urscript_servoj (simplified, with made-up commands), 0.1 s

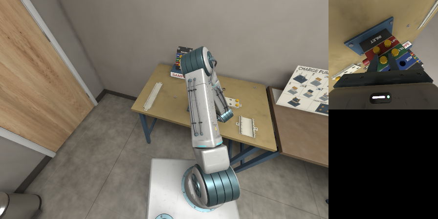R joints -14 56 -42 131 139 70 -106, 557 -115 114, 77 15 -63, 25 83 50, 29. Torso joints 606. Base. Camera -2 152 808, 59 2 -80, 3 -100 0
servoj([-0.2368, 0.9854, -0.7408, 2.2877, 2.4247, 1.2157, -1.8550])
rq_move(188)
set_torso([0.606])
set_base([0.000, 0.000, 0.0000])

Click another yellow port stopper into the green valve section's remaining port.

servoj([-0.2379, 0.9834, -0.7413, 2.2944, 2.4247, 1.2182, -1.8580])
rq_move(174)
set_base([0.000, 0.000, 0.0007])
